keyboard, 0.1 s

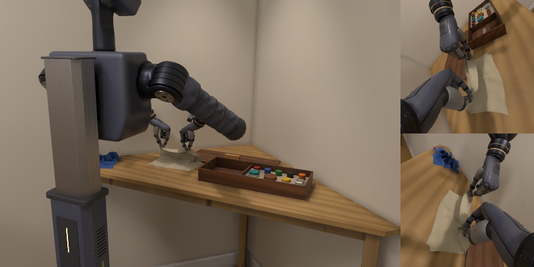R -57 463 1609, 0 100 0, -80 0 61, 0, tips 15 40 123, 17 55 124, 7 45 63, -10 43 56, -22 42 51. L -183 464 1669, 0 100 0, -100 0 5, 0, tips 15 -40 123, 17 -54 124, 6 -45 63, -10 -43 56, -22 -42 51. Base. Camera 550, 0 24 97, 100 -1 0

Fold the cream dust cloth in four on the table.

R> a2 f3 s4 L> a2 f3 s4
